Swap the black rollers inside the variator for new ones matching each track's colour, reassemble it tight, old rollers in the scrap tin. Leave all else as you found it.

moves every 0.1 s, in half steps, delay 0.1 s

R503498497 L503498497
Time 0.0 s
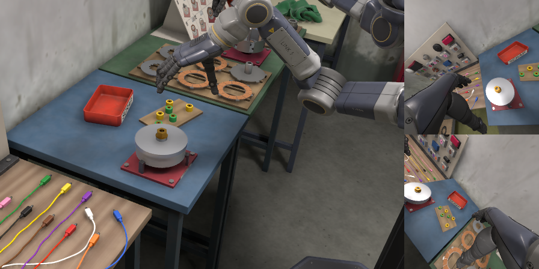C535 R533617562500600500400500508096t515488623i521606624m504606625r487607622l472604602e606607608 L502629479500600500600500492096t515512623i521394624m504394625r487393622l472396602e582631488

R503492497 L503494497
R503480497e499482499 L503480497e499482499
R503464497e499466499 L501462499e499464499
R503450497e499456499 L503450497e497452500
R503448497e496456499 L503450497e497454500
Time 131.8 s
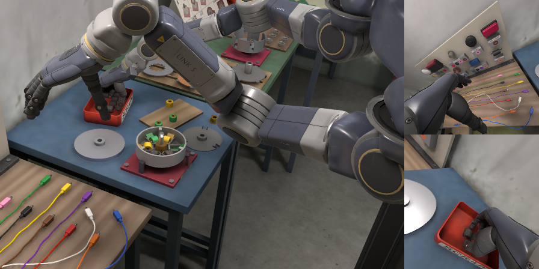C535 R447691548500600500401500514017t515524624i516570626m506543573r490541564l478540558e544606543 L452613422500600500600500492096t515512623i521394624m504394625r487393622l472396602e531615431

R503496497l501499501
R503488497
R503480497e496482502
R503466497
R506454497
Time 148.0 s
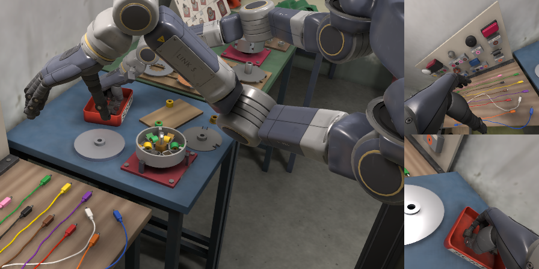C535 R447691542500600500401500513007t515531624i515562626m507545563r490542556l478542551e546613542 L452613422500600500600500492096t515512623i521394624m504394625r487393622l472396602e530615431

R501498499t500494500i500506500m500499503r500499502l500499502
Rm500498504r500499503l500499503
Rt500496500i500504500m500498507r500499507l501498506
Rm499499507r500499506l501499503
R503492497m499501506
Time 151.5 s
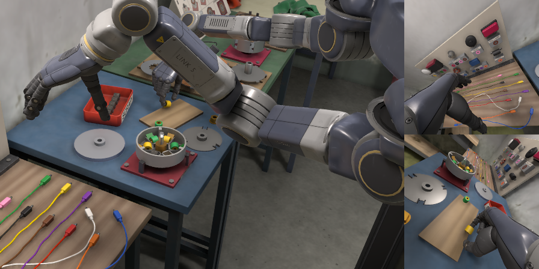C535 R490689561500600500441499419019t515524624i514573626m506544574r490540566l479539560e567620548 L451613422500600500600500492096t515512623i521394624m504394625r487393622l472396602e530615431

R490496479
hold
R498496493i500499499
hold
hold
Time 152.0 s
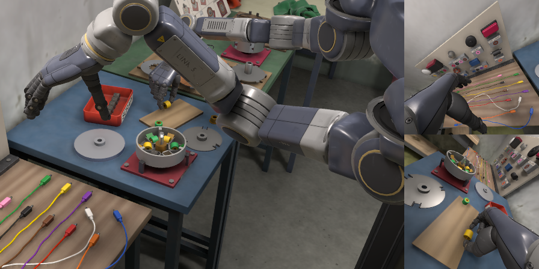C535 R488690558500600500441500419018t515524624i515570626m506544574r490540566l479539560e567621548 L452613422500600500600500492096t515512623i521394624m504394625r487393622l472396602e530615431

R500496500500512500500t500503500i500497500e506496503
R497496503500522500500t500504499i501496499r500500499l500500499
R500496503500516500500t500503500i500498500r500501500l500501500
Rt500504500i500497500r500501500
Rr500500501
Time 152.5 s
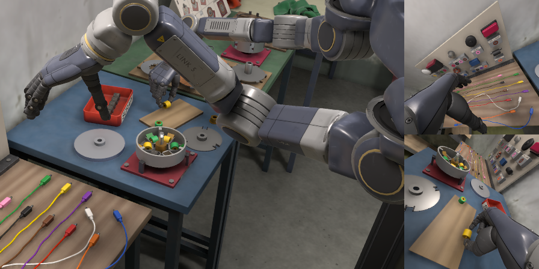C535 R487690559500600500433500426013t515527624i516567625m506544574r490540566l479539559e570621548 L452613422500600500600500492096t515512623i521394624m504394625r487393622l472396602e530615431

Rt500504500i500497500
Rt500504500i500496500l500499500
hold
Ri500496500r500500499
Rt500502499i500498499
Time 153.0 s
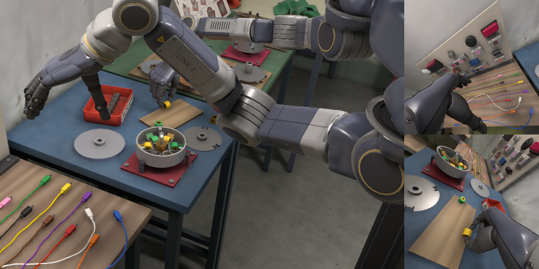C535 R487690559500600500433500426006t516532624i515563625m506544574r490540567l479539560e570621549 L452613422500600500600500492096t515512623i521394624m504394625r487393622l472396602e530615431

Rt500506498i501494498m500500498r500500497l500501498
Rt500511497i501491497m500500497r500500497l501500497
Rm500500497r500500497l501501497
Rt501510497i501491497m500500497r500500497l501501497
R503494497m500500497r500500497
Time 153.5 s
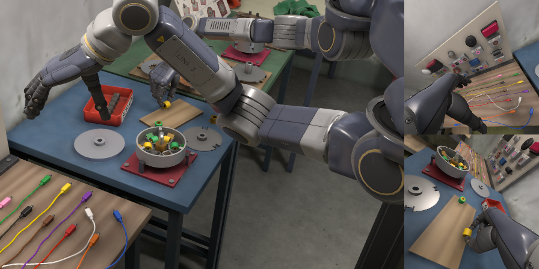C535 R487690559500600500433500426004t515534624i515562625m506544571r490540563l479539557e570621548 L452613422500600500600500492096t515512623i521394624m504394625r487393622l472396602e530615431

R503490497m500500497r500500497l500500498
R501486499m500500497r500500497l500500498
R501486499
R503490497m500500497r500501497l500501498
hold
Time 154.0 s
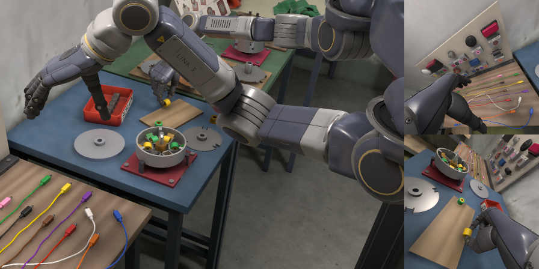C535 R487688559500600500433500426004t515534624i515562625m506544567r490540559l479540554e570620549 L452613422500600500600500492096t515512623i521394624m504394625r487393622l472396602e530615431

Rm500500497l500501498
Rr499501499
R501496499
R501486499m500501499r499501499
R503472494
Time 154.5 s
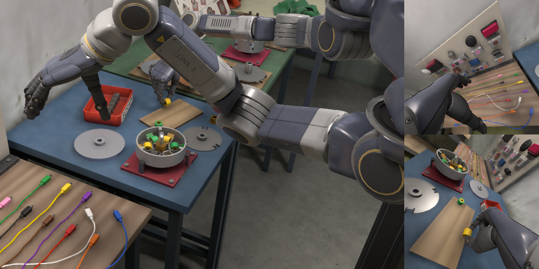C535 R488687559500600500433500426004t515534624i515562625m506544564r490542557l478541551e570620549 L452613422500600500600500492096t515512623i521394624m504394625r487393622l472396602e530615431

R504454476
R504442455501502501500e531478513
R508444425503506503500e548480513
R513454399503508503500e550488509
R511462387504508504500e540492505
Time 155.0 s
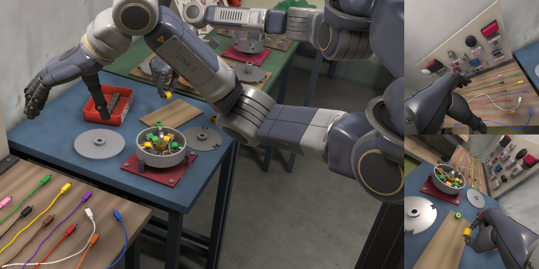C535 R488675546499600502431500428004t515534624i515562625m506545563r490542556l478541551e578616552 L452613422500600500600500492096t515512623i521394624m504394625r487393622l472396602e530615431

R511466384503510506500e528486505
R512466382502510504500e517480505
R511466384503510503500e502476507
R511470381504510504500e487474507
R511474381504508504500e472476506
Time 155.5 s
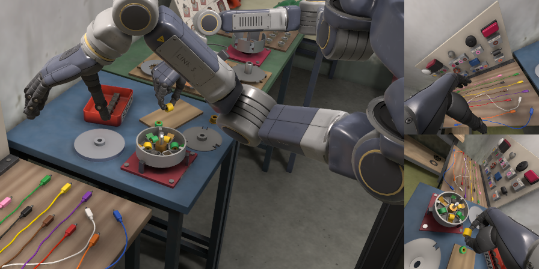C535 R491666515495600506424501435004t515534624i515562625m506545563r490542556l478541551e585611554 L452613422500600500600500492096t515512623i521394624m504394625r487393622l472396602e530615431

R512488382503508503500e459488503
R513506388502508504500
R508532413500506503500
R506552448
R504550476500502500500
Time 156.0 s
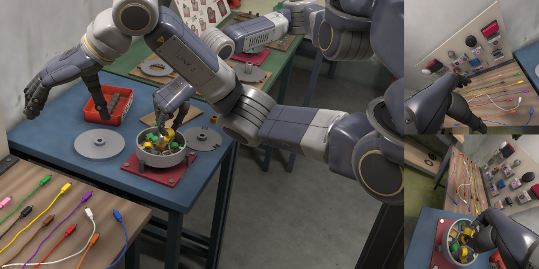C535 R493668488493599509421500439004t515534624i515562625m506545563r490542556l478541551e575611553 L452613422500600500600500492096t515512623i521394624m504394625r487393622l472396602e530615431

R504536493
R503522500e496506496
R501514499
hold
hold
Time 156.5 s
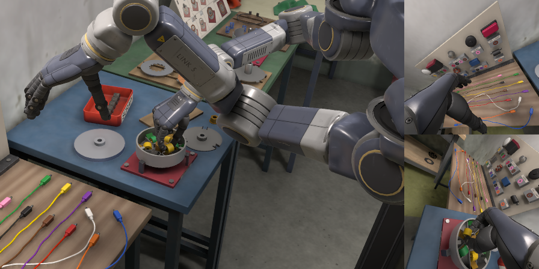C535 R493676487493599509420500440004t515534624i515562625m506545563r490542556l478541551e574616551 L452613422500600500600500492096t515512623i521394624m504394625r487393622l472396602e530615431

hold
hold
R503504500
R504510501
R504516501
R503518500
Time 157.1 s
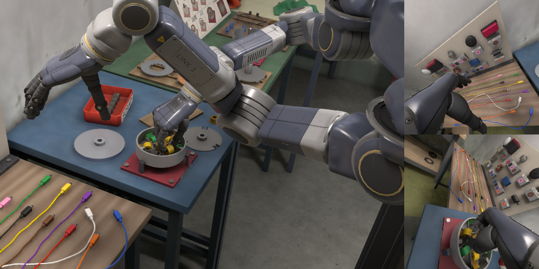C535 R494678487493599509420500440004t515534624i515562625m506545563r490542556l478541551e575617551 L452613422500600500600500492096t515512623i521394624m504394625r487393622l472396602e530615431

R503516497
R503510497
R501504499
R501500499
hold
hold
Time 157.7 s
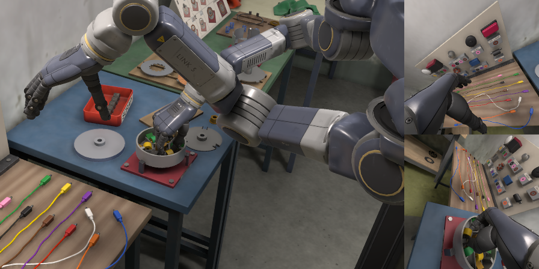C535 R494681487493599509420500440004t516534624i515562625m506545563r490542556l478541551e575619550 L452613422500600500600500492096t515512623i521394624m504394625r487393622l472396602e530615431

R501498499t500504499i501495499
Rt500501500i500500501
R501496499t500499500i500502500
R501494499t500497500i500502500
R503488497i500502499
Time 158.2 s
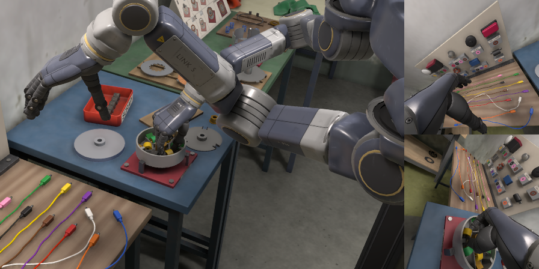C535 R494681487493599509420500440007t516533624i515564625m506545563r490542556l478541551e575619550 L452613422500600500600500492096t515512623i521394624m504394625r487393622l472396602e530615431

R503480497
R501470499t500497500m500498503r500500503l500499501
R500464497500504500500t500496500m500500506r500499504l500498505
R494470494501526499500i500501501m500500506r500498508l500499504
R487480493501550499500m500500507
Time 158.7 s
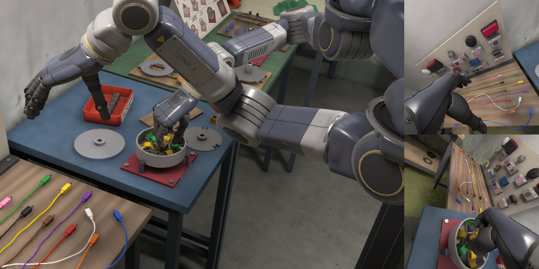C535 R493674487493599510418500443012t515528624i515566625m506544567r490541559l478540554e575616551 L452613422500600500600500492096t515512623i521394624m504394625r487393622l472396602e530615431

R481488493501568501500l501500502
R479494494501578501500m500499504r500500502
R477498495500582500500m500500502e435558449
R480502495500580500500r500500501l500500502e428546445
R483508495501570501500e433536445
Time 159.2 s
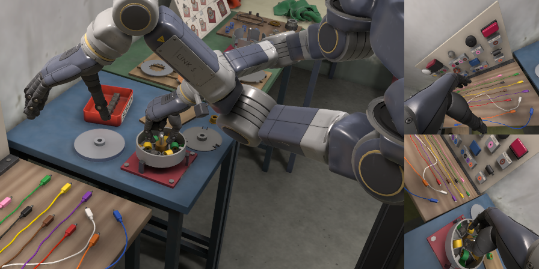C535 R488672486501599511400500507013t515527624i515567626m507543574r490540565l479540557e564631542 L452613422500600500600500492096t515512623i521394624m504394625r487393622l472396602e530615431

R486514495503554500500l500500502
R491522497503530500500
R500528497
R503526497500502500500l501499501
R501520499
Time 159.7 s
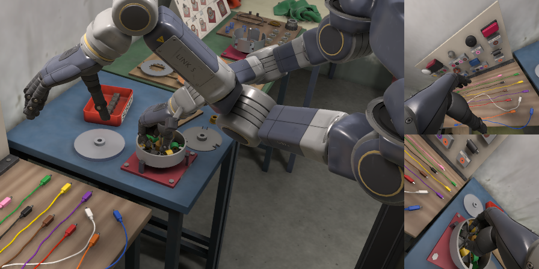C535 R485678486504599511408500539013t515527624i515567626m507543574r490540566l478540559e555638532 L452613422500600500600500492096t515512623i521394624m504394625r487393622l472396602e530615431

R501512499
R503508497t500501501i500498500
R503506497t500503500i500495499l500500499
R501506499t500502500i500497500l500501500
Rt500505500i500495500
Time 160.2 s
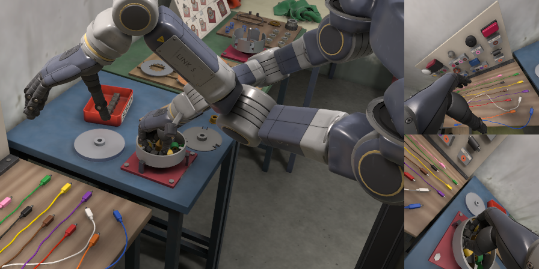C535 R485681486504599511408500539010t515529624i515564625m507543574r490540566l479539559e556640531 L452613422500600500600500492096t515512623i521394624m504394625r487393622l472396602e530615431

hold
Rt500501500i500499500
Rt500504498i501495498l500500499
Rt500505498i501493498m500500498r500501498l500500498
Rt500507498i501492498m500500497r500500497l500500497
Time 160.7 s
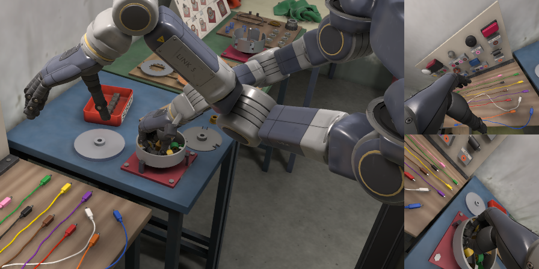C535 R485681486504599511408500539006t515531624i516561625m507544574r490540566l479540559e556640531 L452613422500600500600500492096t515512623i521394624m504394625r487393622l472396602e530615431

R503496497t501507499i501492498m500500497
R503492497t501508498i501491497m500500497r500500497l500500498
R503486497t501509498i502490497m500500497l501501498
R501482499t501511497i502489497m500500497r500501497l501501498
Rt501512497i502488497m500500497l500501498
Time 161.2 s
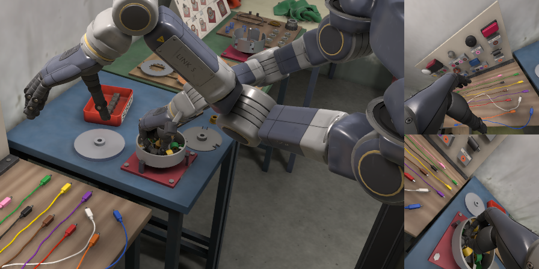C535 R485679486505599511408500539005t515532624i516560625m507544569r490540561l479540555e556639531 L452613422500600500600500492096t515512623i521394624m504394625r487393622l472396602e530615431

R503494497t501513496i502487496m500500497r500501497l500500498
Rt501514496i502485495m500500497l500500498
R501498499t501511497i502488496m500500497r500501498l500501498
Rt501509498i501490497r500501498l500501498
Rt501508498i501492497m500501498
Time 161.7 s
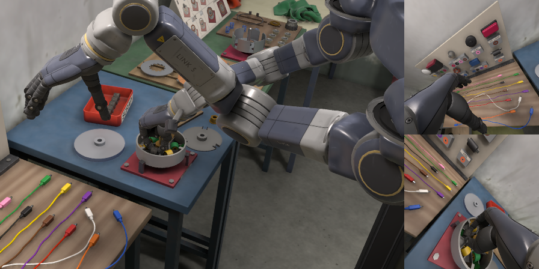C535 R485678486505599511408500539005t515532624i516560625m507544564r490541558l478541552e555639531 L452613422500600500600500492096t515512623i521394624m504394625r487393622l472396602e530615431

R501494499t501506498i501494498m500501499r500501499
R501486499t501505499i501495499m500500501r500501501l501499501
R503476497m500499502r500500502e487486505
R503464497t501507498i501493498
R493454510500498500500t500506498
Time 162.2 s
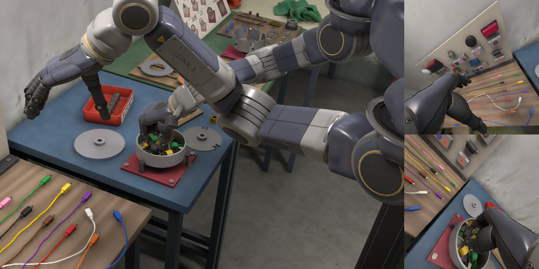C535 R485675486505599511408500539005t516532624i516560626m507544565r490542558l479541552e554638532 L452613422500600500600500492096t515512623i521394624m504394625r487393622l472396602e530615431

R475448532499496501500t500505499i500495499l500500501
R456460558499494501500t500504499i500496499m500500502r500500501
R441488577496488502500t501506498i501495498
R434508587493486502500t501505499i501495498e528480529
R433516591492484503500t500504499i500496499l500499501e522480523
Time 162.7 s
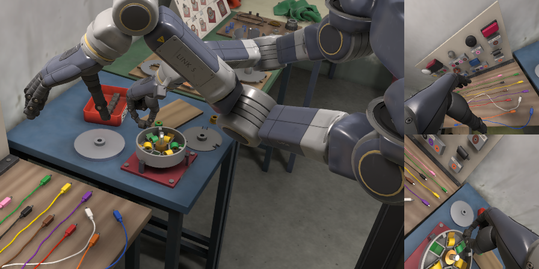C535 R474667500503600509406500533005t516532624i516561625m507544567r490542559l478541553e555632537 L452613422500600500600500492096t515512623i521394624m504394625r487393622l472396602e530615431

R432520592493484504500t501507498i501493498e512484517
R430522591494484503500t501512497i502488497m500500499r500500499l501500500e499484510
R432522590494484503500t501511497i502489496m500501498r500501498l501501498e486484503
R433524588494486503500t500510498i501490497m500500497e474482498
R440534581496488504500t501508498i501491497m500501498r499501498l500501498
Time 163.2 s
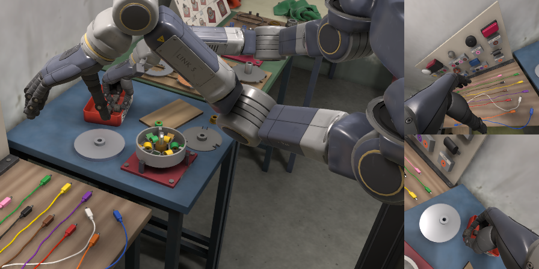C535 R455673525502600502402501518005t516532624i516560625m507544565r490542558l479541553e556627541 L452613422500600500600500492096t515512623i521394624m504394625r487393622l472396602e530615431

R454550561497492503500t501507498i501493498
R473558538t501506498i501494498
R490552513t500505499i500495499m499500501r500499501l500500501
R501542499t500504499i500496499m499499502r500499502l500499502
R504532496t500506498i501494498
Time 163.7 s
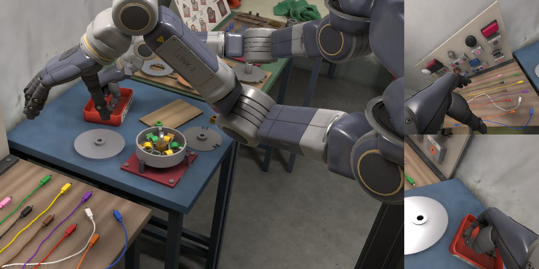C535 R446686537501600500401501514006t516532624i515561626m506545564r490542557l478541552e550628537 L452613422500600500600500492096t515512623i521394624m504394625r487393622l472396602e530615431

R503522497t500505498i501494498
R503514497t500504499i500496499m500500501r500500501
R501506499t500502500i500498500
R501502499t500500501i500500501m500500499r500500499
Rt500499500i500502500m500500499r500500499
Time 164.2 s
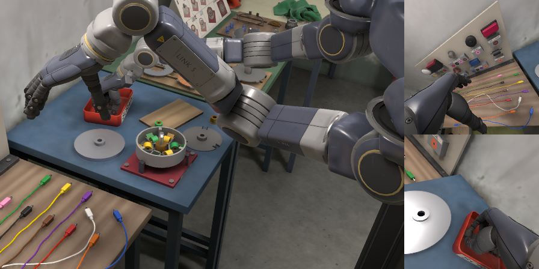C535 R446690537500600500401500514006t515531624i515561626m506544566r490542559l478540554e550630535 L452613422500600500600500492096t515512623i521394624m504394625r487393622l472396602e530615431

Rt501498500i500503500
Rt500496499i499504499
Rt500493500i499508500m500500502r500500502l500500501
Rt500495500m500500505r500500503l501499503
Rt500497500r500500504l501499504
